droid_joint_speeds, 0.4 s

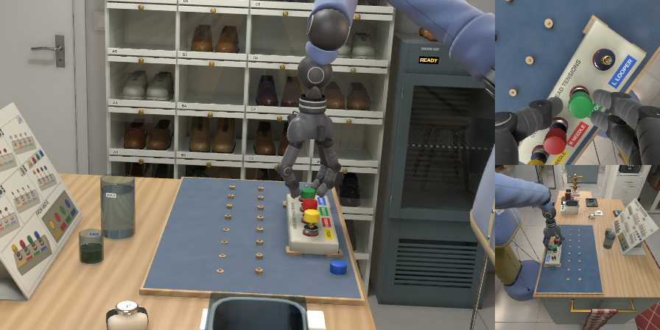R joints 129 38 -124 137 -63 14 -28, 529 -180 99, 0 -1 -100, -85 -52 1, 36, tips 0 -30 176, 15 28 178, -15 29 178. Torso joints 638. Camera 563 1376 610, 6 -96 -29, -100 -8 4

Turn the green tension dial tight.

[0.03, -0.01, -0.03, 0.00, 0.03, 0.02, -1.81, 0.76, 0.000, 0.000, 0.000, 0.000, 0.000, 0.000, 0.000, 0.000, 0.000, -0.002]
